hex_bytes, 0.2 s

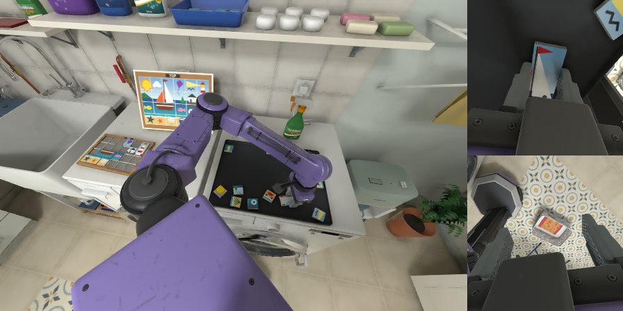R 519 146 -373, 0 100 0, 64 0 -77, 94. L 219 587 246, 0 100 0, 7 0 -100, 37. Base. Head 50 52. Camera 610, 0 79 61, 100 0 0

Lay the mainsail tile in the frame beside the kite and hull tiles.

80080080080080080000080180078D800800800B71800800800800800
